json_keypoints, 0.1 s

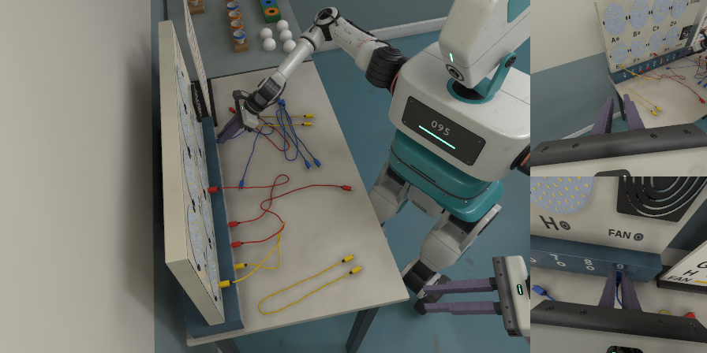R 409 -611 57, 62 -35 -70, -50 -87 0, 12. L 464 227 307, 56 -66 -50, -76 -64 0, 24. Base. Camera 829 247 1087, -33 -49 -81, -76 65 -8
{"right": {"points": [334.9, -568.0, 141.1, 417.0, -596.7, 57.0, 401.2, -624.4, 56.9]}, "left": {"points": [396.8, 306.6, 367.1, 446.8, 213.1, 306.8, 480.7, 241.6, 306.9]}, "base": [0.0, 0.0, 0.000]}

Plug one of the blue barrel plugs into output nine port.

{"right": {"points": [334.4, -567.6, 140.6, 420.4, -590.9, 57.0, 397.5, -630.7, 57.2]}, "left": {"points": [396.7, 306.5, 366.9, 446.8, 213.0, 306.6, 480.6, 241.5, 306.7]}, "base": [-0.1, 0.1, 0.000]}
